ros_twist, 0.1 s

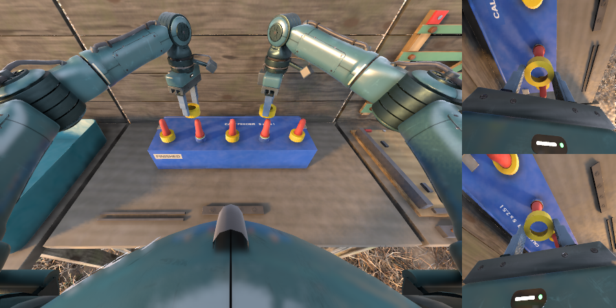R 579 -127 268, 0 1 -100, -94 34 0, 54. L 579 136 269, 0 1 -100, -94 33 0, 54. Base. Head 0 48. Camera 108 0 552, 67 0 -74, 0 -100 0

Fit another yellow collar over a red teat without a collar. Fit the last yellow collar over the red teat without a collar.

right_twist: {linear: {x: 0.005, y: 0.006, z: -0.019}, angular: {x: 0.00, y: 0.00, z: 0.00}}
right_gripper: {position: 0.049}
left_twist: {linear: {x: 0.004, y: -0.006, z: -0.012}, angular: {x: 0.00, y: 0.00, z: 0.00}}
left_gripper: {position: 0.050}
cmd_vel: {linear: {x: 0.000, y: 0.000}, angular: {z: 0.00}}
head: {pan: 0.00, tilt: 0.00}
